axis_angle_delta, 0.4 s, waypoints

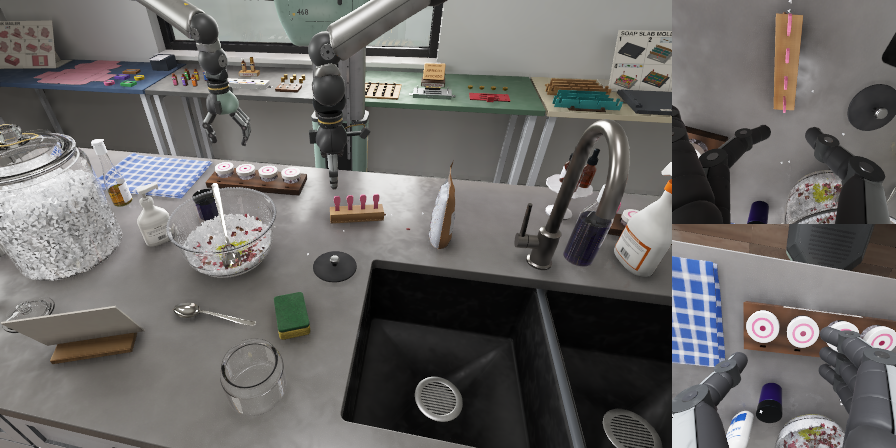R 398 -243 1057, 0 0 -100, -22 98 0, 78, tips 0 -50 145, 23 46 147, 0 46 147, -23 47 147. L 560 122 1052, -1 2 -100, 97 25 -1, 37, tips 0 33 144, 23 -102 130, 0 -22 145, -23 -102 130. Base. Camera 1437 333 1597, -77 -18 -62, -21 98 -3

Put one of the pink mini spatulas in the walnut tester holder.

right position: 0.0 0.0 0.0; rotation: -0.69 0.71 -0.09 0.2; gripper: 7.8; thumb: 0.0 0.0 0.0; index: 0.0 0.0 0.0; middle: 0.0 0.0 0.0; ring: 0.0 0.0 0.0
left position: -0.3 0.3 -3.2; rotation: 0.22 -0.13 -0.97 0.5; gripper: 2.7; thumb: 0.0 -0.6 0.0; index: 0.0 0.0 -0.1; middle: 0.0 0.4 0.1; ring: 0.0 -0.1 -0.1
base: 0.0 0.0 0.0
